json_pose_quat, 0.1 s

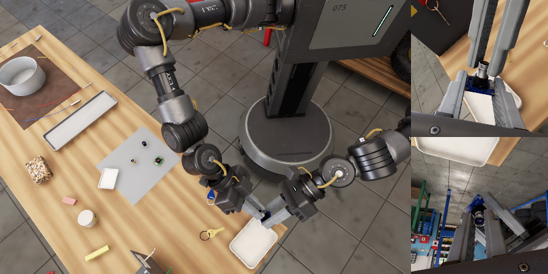R 606 -321 142, 44 63 -64, -89 36 -27, 13. L 621 -300 121, 38 -78 -50, -81 -2 -59, 31. Camera 759 -419 819, -49 -4 -87, 4 100 -6
{"right": {"position": [0.606, -0.321, 0.142], "rotation": [0.407, -0.552, 0.717, 0.128], "gripper": 0.013}, "left": {"position": [0.621, -0.300, 0.121], "rotation": [0.092, 0.516, -0.695, 0.492], "gripper": 0.031}}

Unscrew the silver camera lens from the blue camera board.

{"right": {"rotation": [0.426, -0.715, 0.554, 0.019], "gripper": 0.009}, "left": {"gripper": 0.021}}
